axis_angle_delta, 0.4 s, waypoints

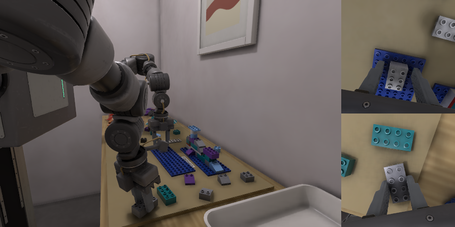R 447 -225 38, 15 15 -98, 71 -70 0, 30. L 502 167 44, 0 0 -100, 95 32 0, 50. Base. Camera 486 -653 361, 7 98 -20, 100 -8 -1

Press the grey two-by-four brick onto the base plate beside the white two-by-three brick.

right position: 1.2 5.3 4.5; rotation: 0.03 -0.01 1.00 6.7; gripper: 0.0
left position: -4.0 4.9 3.5; rotation: -0.29 -0.05 -0.96 7.8
